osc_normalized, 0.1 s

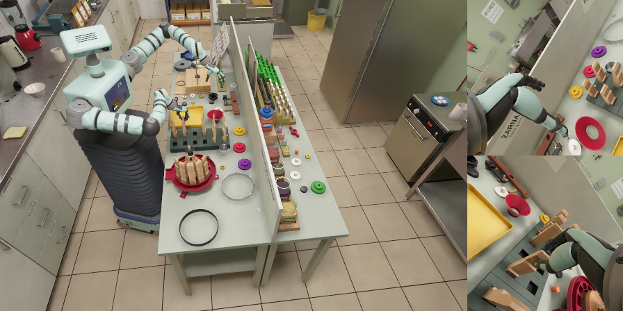R 338 176 166, 0 0 -100, 94 35 0, 6, tips 13 28 105, 17 46 106, 4 47 106. L 493 345 343, 0 0 -100, -100 0 0, 81, tips 13 10 103, 18 -89 104, 3 -90 105. Base. Camera 937 -976 1221, -16 65 -74, 97 24 0

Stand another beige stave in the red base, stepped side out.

[-0.002, -0.001, 0.076, 0.000, 0.000, 0.000, 1.00, 0.000, 0.000, 0.000, 0.000, 0.000, 0.000, 0.000, 0.000, 0.000, 0.000, 0.000, 0.000, 0.000, 0.000, 0.000, -1.00, 0.000, 0.000, 0.000, 0.000, 0.000, 0.000, 0.000, 0.000, 0.000, 0.000, 0.000, 0.000]
